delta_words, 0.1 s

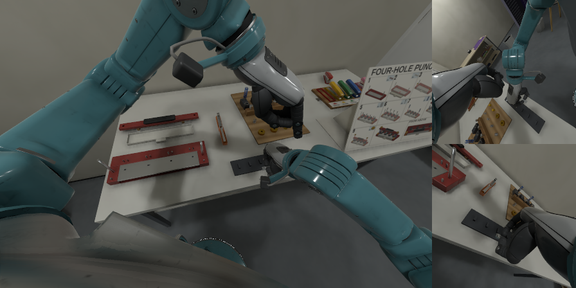R 164 416 214, 0 100 1, 0 -1 100, 0, tips 17 35 106, 19 54 109, 6 43 66. L 94 207 192, 4 100 2, -99 4 17, 0, tips 24 -81 90, 21 -109 123, 6 -43 74. Base. Camera 487, 0 80 60, 100 0 0

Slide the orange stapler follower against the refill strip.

R right 44 up 25 near 15 ccw 2 tipright 1t500505498i501495497m500500498 L right 8 down 42 away 13 ccw 8t501499498i500501500m500500500 B500500500
